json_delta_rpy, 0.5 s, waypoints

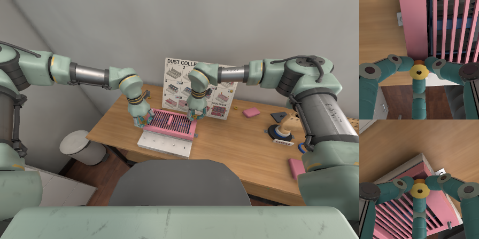R 501 -78 102, 0 0 -100, -97 -23 0, 17, tips 0 -16 146, 15 8 145, -14 9 146. L 466 179 102, 0 0 -100, 19 -98 0, 17, tips 0 17 146, 14 -8 145, -15 -9 146. Base. Head 0 52. Camera 104 1 590, 61 0 -79, 0 -100 0

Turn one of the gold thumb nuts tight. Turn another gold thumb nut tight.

{"right": {"position": {"x": -1.0, "y": -0.6, "z": 1.9}, "rotation": {"roll": -0.1, "pitch": 0.0, "yaw": -76.5}, "grip": 0.02, "thumb": {"thumb_x": 0.0, "thumb_y": 18.8, "thumb_z": -9.9}, "index": {"index_x": -22.9, "index_y": -12.0, "index_z": -14.9}, "middle": {"middle_x": 23.0, "middle_y": -12.8, "middle_z": -14.9}}, "left": {"position": {"x": -0.7, "y": -0.6, "z": 1.6}, "rotation": {"roll": -0.1, "pitch": -0.2, "yaw": -75.9}, "grip": 0.02, "thumb": {"thumb_x": 0.0, "thumb_y": -18.7, "thumb_z": -10.6}, "index": {"index_x": -23.1, "index_y": 10.5, "index_z": -14.5}, "middle": {"middle_x": 24.5, "middle_y": 14.9, "middle_z": -17.5}}, "base": {"forward": -0.1, "left": 0.1, "turn_left": 0.0}}
